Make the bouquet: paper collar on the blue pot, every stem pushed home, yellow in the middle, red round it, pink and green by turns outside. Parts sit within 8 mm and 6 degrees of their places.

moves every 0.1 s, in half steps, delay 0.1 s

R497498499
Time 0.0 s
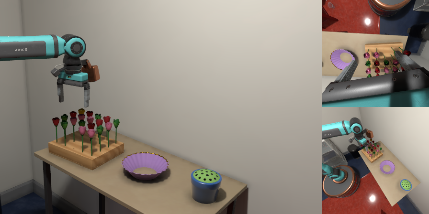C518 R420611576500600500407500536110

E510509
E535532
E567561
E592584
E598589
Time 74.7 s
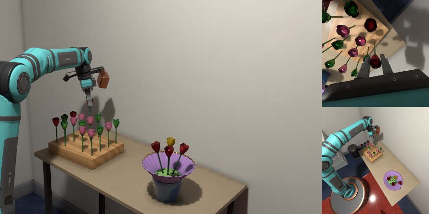C518 R424628636516599506468500595029

R509348488
R522354472499500497500
R535362456
R553382433498500495497
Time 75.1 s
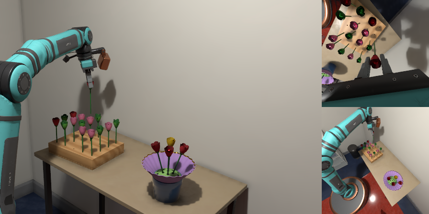C518 R426605634516598506468500595028

R569406413496500494500
R582438397495500491500
R593468386495500491500
R595492381495500491500
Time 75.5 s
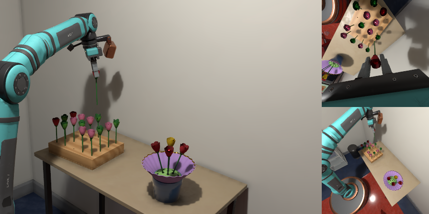C518 R436591622519598504468503595026

R596508379495500491497
R596518381493500491500
R596524382494500489500
R596526382494500489500
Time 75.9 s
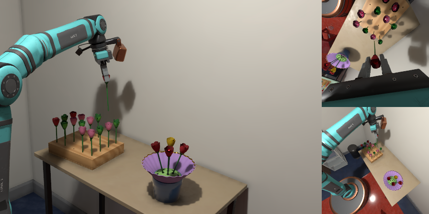C518 R450593604523597501468507594026

R595526379495500491500
R596524379495500491500
R595526382495500491500
R595526382496500490500
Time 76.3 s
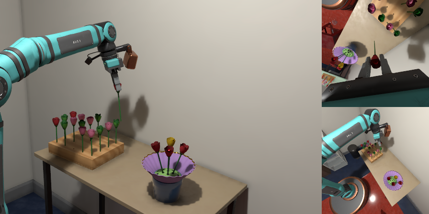C518 R465597586528596499468510594025

R595526382494500489500
R596524380494500489500
R594524381493500491497
R594526381495500491500
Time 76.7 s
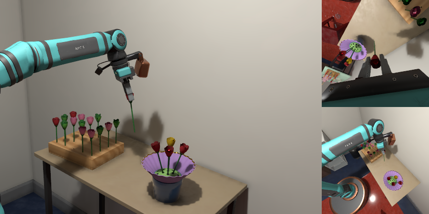C518 R480601569532595496469514594025

R594526382495500491500
R594526382495500491500
R593528385495502491500
R577544407495502491500
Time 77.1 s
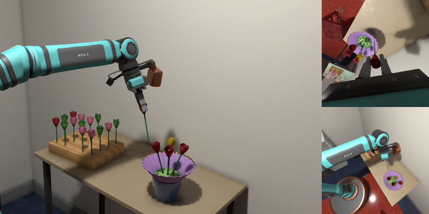C518 R494605551536593494469518593025

R561554430
R537552459
R519536480
R508520492
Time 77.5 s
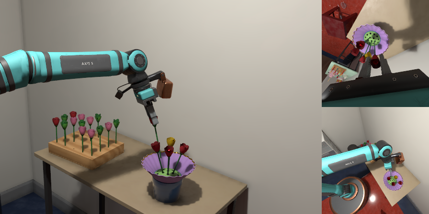C518 R504613540539592492470520593024

hold
hold
hold
hold
hold
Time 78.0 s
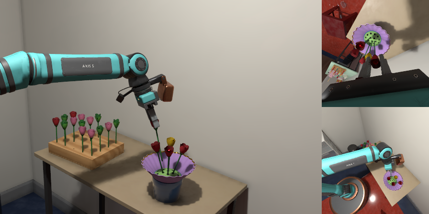C518 R504615540539592492471521593024

hold
R496496498
R494498500
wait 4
R502510496
R506524496
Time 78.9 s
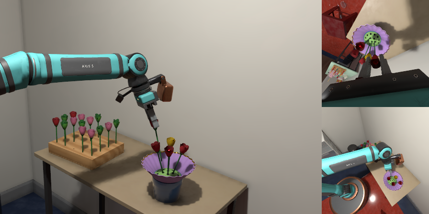C518 R504615540539592492471521593024

R509538493499500502500
R509544493
R509546493
R510546491
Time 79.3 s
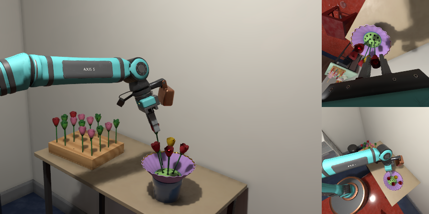C518 R505620540538592492470521593024

R510550491
R510550491
R508544492
R504530495
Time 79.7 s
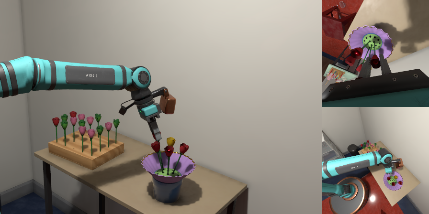C518 R507627538538592492470521593024

R502516496
hold
hold
hold
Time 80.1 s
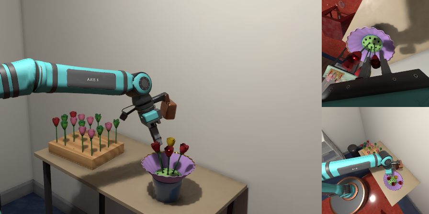C518 R508631538538592492470521593025

R498500499500500500515
hold
hold
hold
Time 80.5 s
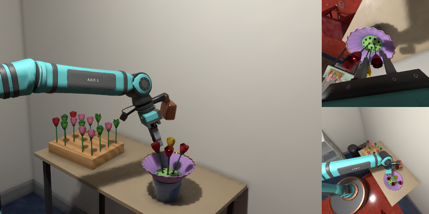C518 R508632538538592492470521593039

R496484500
R490462502
R472442514
R446432529502500501500
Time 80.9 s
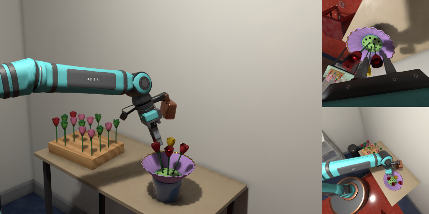C518 R508630538538592492470521593039

R417444547503500503500
R394468561504500506500
R376492572504500506500
R370508577505500509500
